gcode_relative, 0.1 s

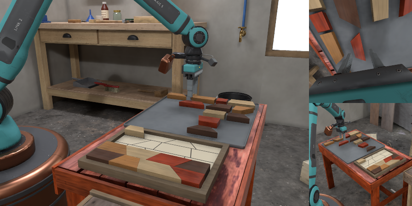R 677 449 629, 0 -1 -100, -6 -100 1, 51. Camera 939 -603 926, -36 88 -30, 93 38 -1

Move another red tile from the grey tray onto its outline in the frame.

G91 G1 X0.0 Y0.3 Z-2.0
